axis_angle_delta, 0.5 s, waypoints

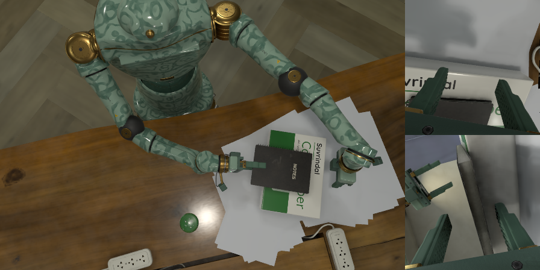R 611 273 69, 26 96 -9, -4 -8 -100, 55. L 701 509 130, 20 -1 -98, 91 -37 19, 60. Camera 728 39 1286, -22 4 -97, 21 98 0

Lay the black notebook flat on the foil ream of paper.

right position: -1.5 -4.9 0.2; rotation: -0.95 0.22 -0.20 3.2; gripper: 2.2
left position: 0.0 0.0 0.0; rotation: 0.15 0.99 0.06 0.2
